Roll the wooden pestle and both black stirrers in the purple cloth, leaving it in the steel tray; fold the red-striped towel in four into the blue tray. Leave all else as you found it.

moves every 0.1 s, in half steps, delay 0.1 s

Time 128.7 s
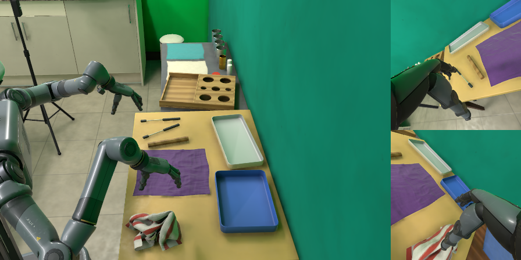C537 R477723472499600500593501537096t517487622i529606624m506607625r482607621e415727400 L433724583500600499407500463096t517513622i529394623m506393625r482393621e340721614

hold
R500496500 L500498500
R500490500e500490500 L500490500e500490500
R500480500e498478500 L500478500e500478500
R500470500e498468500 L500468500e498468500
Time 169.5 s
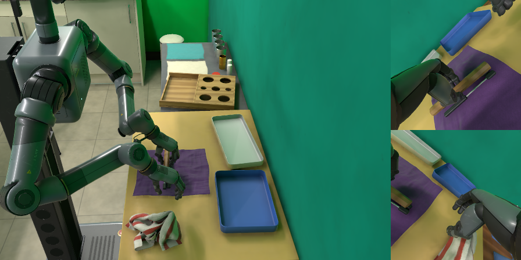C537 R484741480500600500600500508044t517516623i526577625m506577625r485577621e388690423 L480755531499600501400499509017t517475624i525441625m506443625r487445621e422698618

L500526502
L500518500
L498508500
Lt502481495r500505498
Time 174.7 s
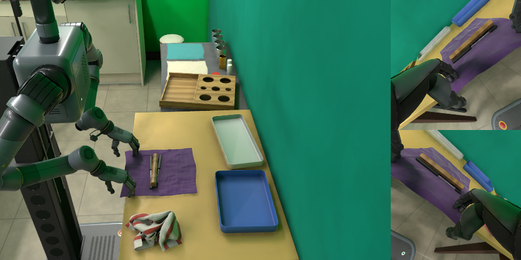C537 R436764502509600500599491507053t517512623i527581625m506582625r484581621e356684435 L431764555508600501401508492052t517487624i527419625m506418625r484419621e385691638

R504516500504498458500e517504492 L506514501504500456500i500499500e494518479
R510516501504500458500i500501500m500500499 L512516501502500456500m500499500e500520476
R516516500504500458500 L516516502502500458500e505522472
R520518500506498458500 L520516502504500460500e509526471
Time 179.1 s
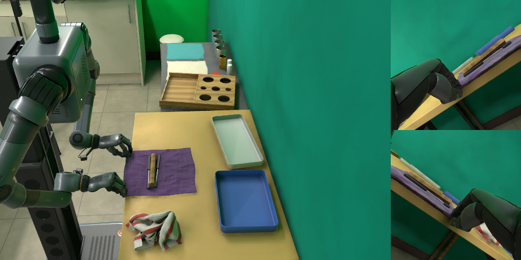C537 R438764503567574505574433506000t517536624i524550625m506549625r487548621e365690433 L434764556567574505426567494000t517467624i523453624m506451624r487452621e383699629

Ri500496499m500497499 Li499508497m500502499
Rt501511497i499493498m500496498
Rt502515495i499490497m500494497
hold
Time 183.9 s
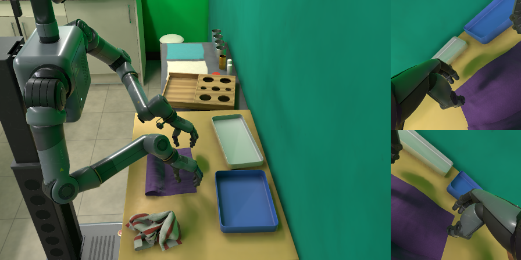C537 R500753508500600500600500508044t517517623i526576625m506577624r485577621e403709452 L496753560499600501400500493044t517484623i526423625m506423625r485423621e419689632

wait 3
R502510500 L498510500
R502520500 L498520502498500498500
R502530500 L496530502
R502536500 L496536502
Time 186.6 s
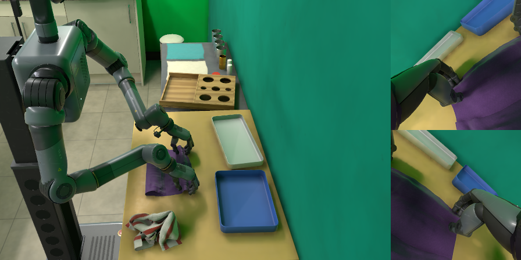C537 R498764508501600500600499507025t516526623i525569624m506567625r486564621e401709452 L493764560501600499400501492023t516474623i525434625m506436625r486436621e416693630

R490512497t501503501i500496500m500495500r500495500 L490512501i499507499m500505500r501506500
R490512497t501503501i499494500m500495500r500495500 L490512501t500496500i499507499m500505500r501506500
R490512497t500503500m500495500r500495500 L490512501i499506500m500505500r501506500
R492512499t500503500i500495500m500495500r500495500 L490510501t500497500i500504500m500505500r501506500
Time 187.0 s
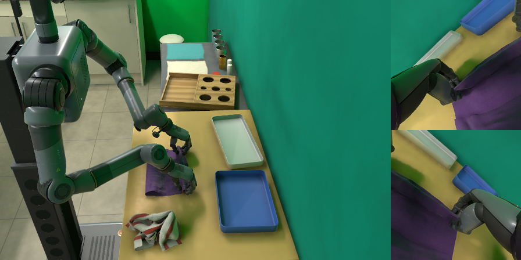C537 R497764507501600500600499507014t517532623i525564625m506561625r486559621e400709452 L492764560501600499400501492011t516469623i525442624m506442624r487443621e415693630

R492512499t500503500i499494500m500495500r500495500 L490510503t500497501i500505500m500505500r501506500
R490510497i499494500m500495500r500494500 L490508503i499506500m500505500r501506499
Rt501503501i499494500m500495500r500494500 Lt500496500m500505500
R494508497t500503501i499493500m500495500r501494500 L496506502t500495500i499506499m500505500
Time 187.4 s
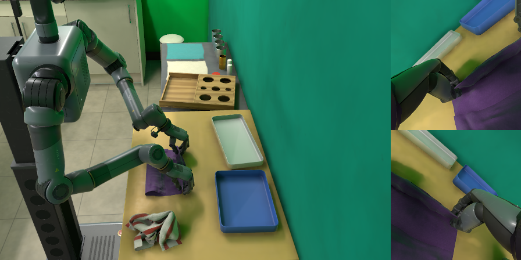C537 R496764507501600500600499507005t516536623i525558625m506555625r487552621e399709452 L490764560501600499400501492001t517465624i524447625m506448625r487450621e414693631

R496506498t500504500i499493499m500495500 Lt500495500m500504500
Rt500505500i499493499m500494500 L498504502t500495500r500501500
R498506498t500506499i499494498 Lt500497499m500501499
Rt500503499i500496499m500499499 Lt501492498i499507498m500503499
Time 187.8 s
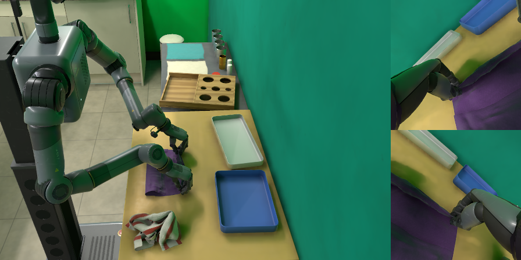C537 R495763507501600500600499507000t516538624i524553626m506550625r487547621e398709452 L490764560501600499400501492000t517463624i524448625m506450625r487452621e414693631

Rt501509497i499494498m500497498 Lt501488496i499509497m500505498
Rt501513496i499491497m500495498 L500504502t502485495i499510496
Rt502515495i499490496m500494497
hold
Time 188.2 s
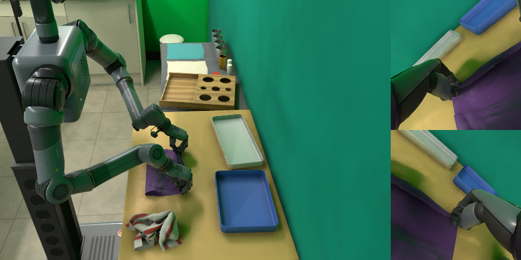C537 R495763507501600500600499507000t516538624i524552625m506550625r487547621e398709452 L490764560501600499400500492000t517463624i524450625m506451625r487452621e414693631

R498504498500500500500 L498502502m500505497
R492492497500500498500 L494492501500500498500
R484478498501500494500 L488478501501500494500
R476462500501500490500 L478460498501500488500
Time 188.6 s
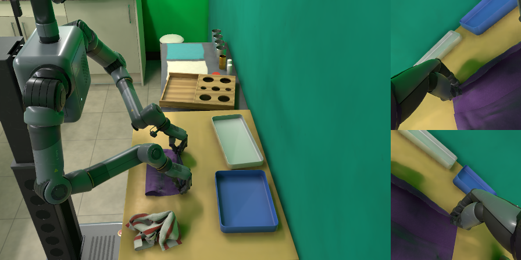C537 R494762507502600500600498507000t516539624i524553625m506550625r487547621e397709451 L489763560502600499400502492000t517464624i524450625m506452625r487452621e413693631

R466452499501500486500 L466452495501500486500e478492518
R448452499502500484500 L450454495501500486500e472490521
R434460498501500486500 L436462494501500486500e460494518
R424470497501500486500 L426470493502500484500e452498515
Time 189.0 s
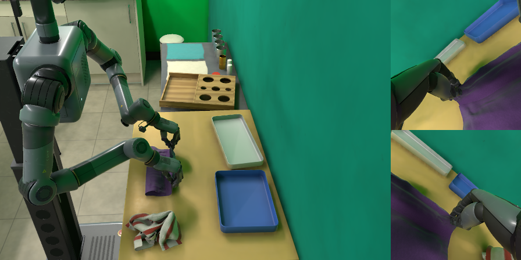C537 R485752507512599501599488507000t516539624i524553625m506550625r487547621e387707448 L481753559512599500401512492000t516464624i524450625m506452625r487452621e408691635

R418478494500500484500 L420478492504500484500e449500513
R420494494499500486500e417458484 L422494492503500486500e451502507
R424512497501500488500e427458489 L426512495501500488500e455502504
R432526497501498492500 L432526495501500492500e460504500
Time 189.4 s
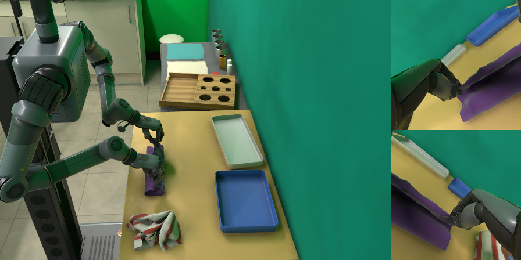C537 R469749506523597501597477507000t516539624i524553625m506550625r487547621e369699445 L464749558523597502403523492000t516464624i524450625m506452625r487452621e397691638

R442536498501498494500 L442534494501500494500e468506497
R458540498500500500500 L460540496500500502500
R474542497501500508500 L476542498499500508500
R484538498501500510500 L484538498499500510500
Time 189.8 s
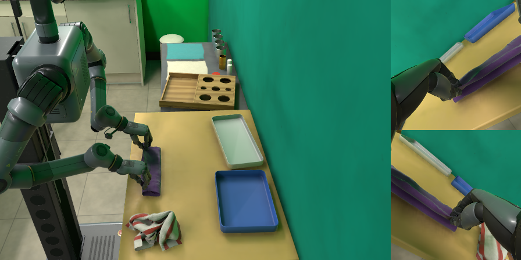C537 R458756505525597502596474507000t516539624i524553625m506550625r487547621e358693444 L453756557525597502404525492000t516464624i524450625m506452625r487453621e390692638

R490532497499500508500 L490532499499500508500
R494518499 L494518501
hold
L500500500
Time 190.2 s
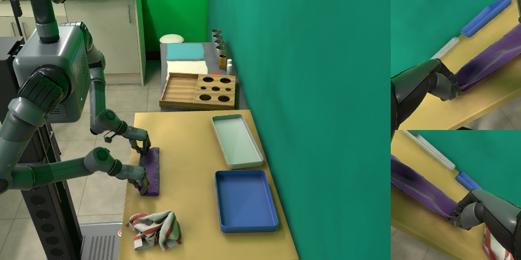C537 R456761505521598502597479507000t516539624i524553625m506550625r487547621e358693445 L451762556521598501403521492000t516464624i524450625m506452625r487453621e389693636

hold
hold
R502500498499500512500t502514496i499491497m500495498r500501500 L500500500499500512500t502486495i499508497m500504498r500499501
R502500498498500524500t501502499i500502501m500507501r499512502 L500498500500500524500t501497499i500496501m500492501r499490502
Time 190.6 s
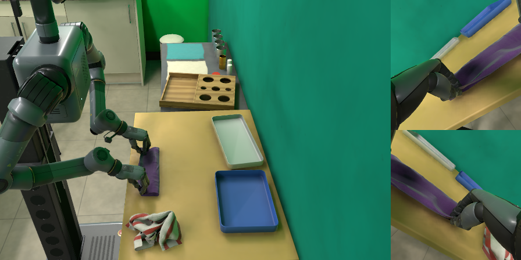C537 R456762505520598501598480507000t516539624i524553625m506550625r487547621e358693445 L451762556520598501402520492000t516464624i524450625m506452625r487452621e389693636

R500500500497500530500t500481501i502522502m500524502r497529502 L500498500499500530500t500517500i502477502m500474501r498472503
R498502500497500532500t501473500i503533500m500537501r497533501 L498500500497500532500t501529500i503468501m500462501r497462501e522494504
R496502500497500532500t500468500i503530499m500528500r497529498 L496500500497500532500t500530500i503469500m500472500r497471499
R494500499497500532500t500480499i502520495m500513498r499515498 L492500499497500532500t500518499i502479497m500487498r499486497
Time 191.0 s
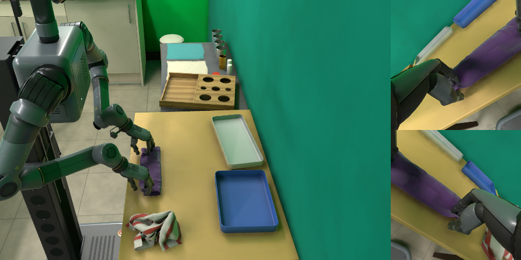C537 R454762505497600500600503507038t517521625i526573628m506577627r485576623e364697444 L450762556497600500400497492039t517482625i526429627m506423626r485422624e392693637

R486500499497500530500i502517493m500507497r499507498 L484500496497502530500i502483496m500494498r500495498
R474502497497500528500i501514494m500505497 L474500497497502528500i501486496
R462500498498500520500i501511496m500506498 L460500498500500520500m500496500
R450500497499502514500i501505499 L448500497501498512500
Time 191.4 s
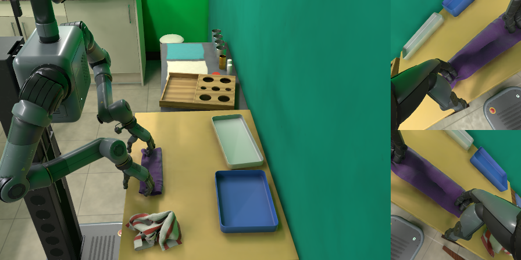C537 R450761504477597498597523508067t517506624i528593621m506588623r484587621e369699445 L445761556476597498403476493066t517493624i528408622m506413624r484413621e395692637

R442500494i500501502m500501501 L442500496499500506500i500498501e477496506
R442498494500500502500i499495503 L442500496500500504500i500501501e477496506
R452494495i499492504m500498502 L452496495i500503502e480496504
R466488497i499492503 L464488497500500500500i499505502m500501500
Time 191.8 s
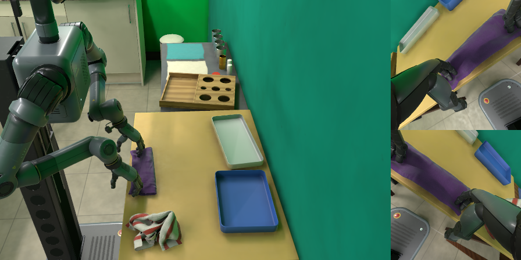C537 R437761503473596498596527507069t517506624i528594622m506590624r484587621e362695443 L433761555473596498404472493069t516493624i528406623m506412625r484413621e390691638

R484476498501500494500m500497501 L482476498501500494500i499506502m500501500
R502468500501500488500m500498500e489484487 L502468502501500488500
R530464497502504482500i500499500 L531464509502496482500i500504500
R557464491500508478500 L559466518504492478500
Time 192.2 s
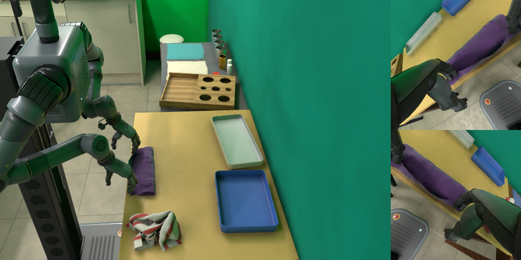C537 R436755503479598498597521507065t517506624i527587625m506587625r484587621e357690441 L431755555479598498403479492065t516494624i527412625m506412625r484413621e387690640

R578476487500510480500 L576476523504490480500e522494504
R588488484500510484500 L584488526502490484500e530496503
R590494485501512486500 L588494527501488486500e530498501
R584494486501512486500 L582494526501488486500e526500499
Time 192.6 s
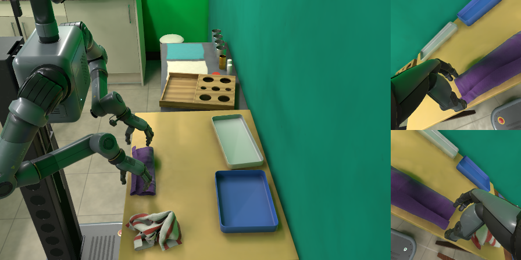C537 R453751500493600500600507500064t517506624i527587625m506587625r484587621e362694442 L448751561493600499402493484064t516493624i527414624m506413625r484413621e391689641

R561496490499508490500 L560494520501492488500
R541496494499506492500 L539496514503496492500
R518496496 L520498506
R504500498 L506500501500498498500
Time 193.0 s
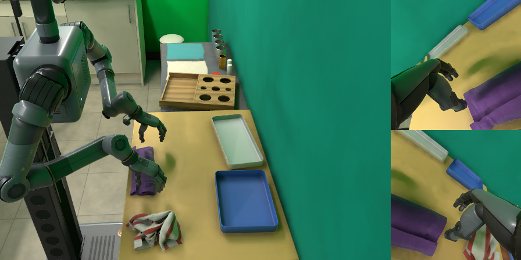C537 R466750498499600500600501493064t517506624i527587625m506587625r484587621e369700446 L461750564499600500402499479064t516493624i527414624m506413625r484413621e396689640

R500500500
L498500500
hold
hold
L498500500
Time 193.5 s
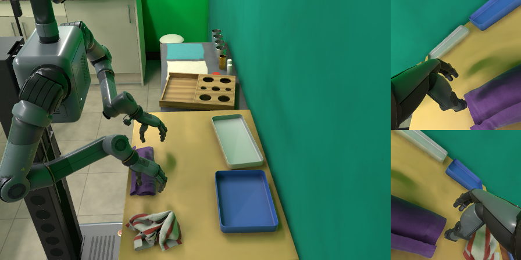C537 R466750498500600500600500493064t517506624i527587625m506587625r484587621e369700446 L461750564500600500402500478064t516493624i527414624m506413625r484413621e396689640

hold
hold
hold
R495508506500496500500t500504500i500496500m500496500r500497500 L488508495500498500500i500501500r500503500
R493518511500492500500 L479518492500494500500t500495500i500503500m500501500
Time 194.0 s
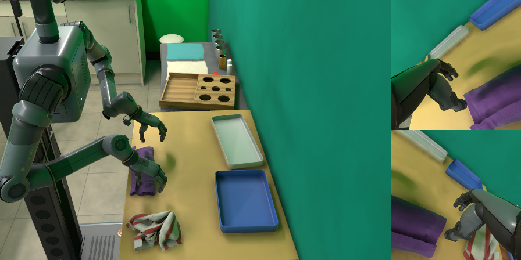C537 R466750498500600500600500494064t517506624i527587625m506587625r484587621e369700446 L461750564500600500402500478064t516493624i527414624m506413625r484413621e396689640

R491534513500490500500t500499500i500499500m500499500 L473534489500492500500t500498500m500502500r500502500
R491546513500490500500t500504500i500497500m500499500 L475546490500490500500t500498500m500501500r500501500
R495546508t500501500i500499500 L483546492t501494500i500505500m500503500e493514487
R500538502t500502500i500498500 L494540499t500499500i500501500m500501500
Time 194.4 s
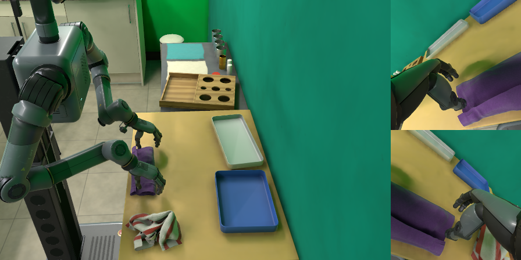C537 R464758501500600500600500501058t517509624i527583625m506584625r484584621e369700445 L455758562500600500404500472060t517491624i527416624m506414625r484416621e392693636

R500532500t500506500i500496500m500497500 L502532502t500495500i500503500m500502500
R500526500t500500499i500501500m500499500 L500526500t500502500i500498500
R498516500t500499500m500501500 L498514500
Rm500501500 Lm500501500
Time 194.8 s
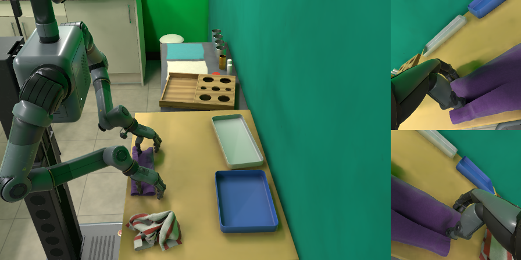C537 R464763501500600500600500501054t516511623i527581625m506582625r484584621e370701446 L455764562500600500404500472054t516488624i527418625m506416625r484416621e392694635

Lt500503500
Rt501498500 Lt500504500
Rt501498500
R498508500500500498500t501504500i500495500m500495500r500495500 L500506500t500496500i500505500m500505500r500505500
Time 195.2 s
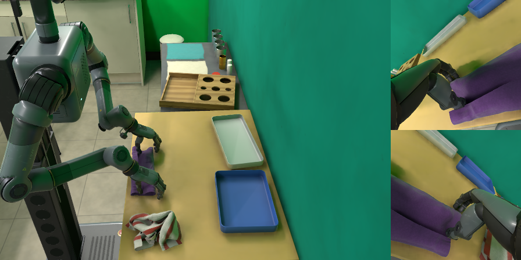C537 R464763501499600500600501501056t516511623i527583625m506583625r484584621e370701446 L455764562500600500404500472055t516488623i527417624m506417625r484416621e392694635

R500508500t501505500
R500506498m500495500r500495500 L500506502i500505500m500505500r500505500
Rt501505500i500495500m500495500r500495500 L502506502t501495500i500505500m500505500r500505500
Ri500495500m500495500r500495500 Li500505500m500505500r500505500
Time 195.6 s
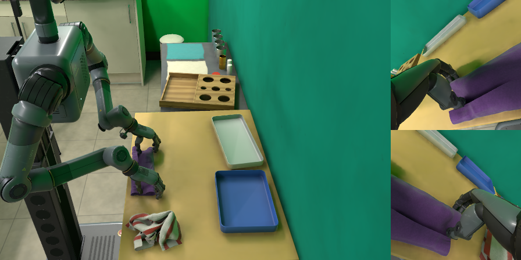C537 R464763501499600500600501501050t516512623i526579625m506578625r485579621e370701446 L455764562500600500404500472049t516487623i526422625m506421625r485421621e392694635

Rt500505500i500495500m500495500r500495500 L502506502500500500500m500505500r500505500
Ri500495500m500495500r500495500 Lt501495500i500505500m500505500r500505500
Rt500506500i500495500m500495500r500495500 Li500505500m500505500r500505500
Ri500495500m500495500r500495500 Lt501495500m500505500r500505500
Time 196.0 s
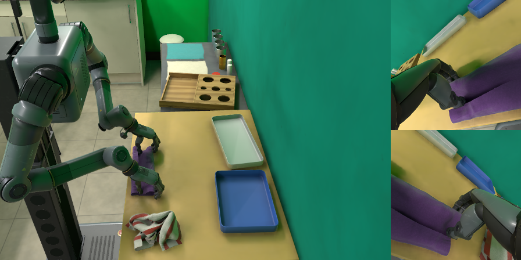C537 R464763501500600500600500501043t516513623i526573625m506572625r485573621e370701446 L455764562500600500404500472042t516485623i526426625m506427625r485427621e392694635

Rt501506500i500495500m500495500r500495500 Lt500495500i500505500m500505500r500505500
Rt501506500i500495500m500495500r500495500 Lt500494500i500505500m500505500r500505500
Rt501506500i500495500m500495500r500495500 Li500505500m500505500r500505500
Rt501507500i500495500m500494500r500495500 Lt501494500i500505500m500505500r500506500
